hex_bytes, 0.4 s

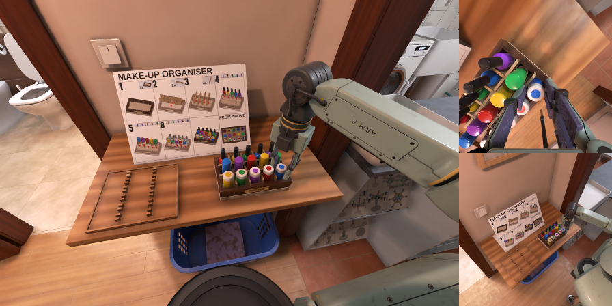R 150 394 349, 0 100 0, 78 0 -63, 35. Base. Camera 476, 0 70 72, 100 0 0

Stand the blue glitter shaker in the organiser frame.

7FE7FB5A8800800800B59800800800
